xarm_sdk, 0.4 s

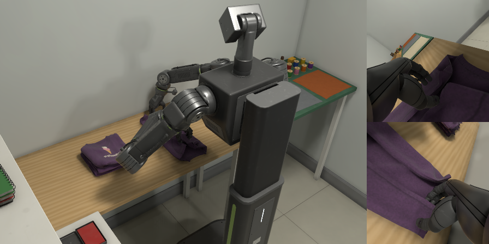R 579 -2 30, -2 -31 -95, 7 95 -31, 32, tips 13 17 104, 18 62 105, 3 62 105, -10 62 102, -24 63 92. L 328 26 41, -3 -21 -98, 12 97 -21, 31, tips 12 -18 105, 18 -61 105, 4 -61 105, -11 -62 102, -23 -64 92. Base. Camera -788 903 1181, 64 -49 -59, -59 -81 3
right.set_servo_cartesian([579.3, -2.4, 30.4, -161.6, 0.2, 175.8])
right.set_gripper_position(339)
right.move_thumb(12.6, 17.1, 104.4)
right.move_index(17.7, 61.6, 105.1)
right.move_middle(3.4, 62.2, 104.9)
right.move_ring(-10.4, 62.0, 102.3)
right.move_little(-23.6, 63.5, 91.9)
left.set_servo_cartesian([327.8, 25.8, 41.0, -168.0, -0.4, 172.9])
left.set_gripper_position(329)
left.move_thumb(12.4, -17.7, 104.7)
left.move_index(17.9, -61.5, 105.3)
left.move_middle(3.7, -61.4, 105.4)
left.move_ring(-10.7, -62.0, 102.3)
left.move_little(-23.3, -64.0, 92.1)
base.move(0.0, 0.0, 0.0)

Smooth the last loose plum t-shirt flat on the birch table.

right.set_servo_cartesian([580.2, -0.4, 30.9, -163.1, 0.3, 175.8])
right.set_gripper_position(360)
right.move_thumb(12.6, 15.8, 104.4)
right.move_index(17.7, 62.2, 105.1)
right.move_middle(3.4, 63.2, 104.8)
right.move_ring(-10.4, 63.0, 102.3)
right.move_little(-23.5, 64.4, 91.9)
left.set_servo_cartesian([327.5, 27.7, 42.5, -169.6, -0.3, 172.9])
left.set_gripper_position(353)
left.move_thumb(12.5, -16.2, 104.7)
left.move_index(17.8, -62.5, 105.3)
left.move_middle(3.7, -62.5, 105.3)
left.move_ring(-10.6, -63.0, 102.2)
left.move_little(-23.3, -65.0, 92.0)
base.move(0.3, 0.0, 0.0)
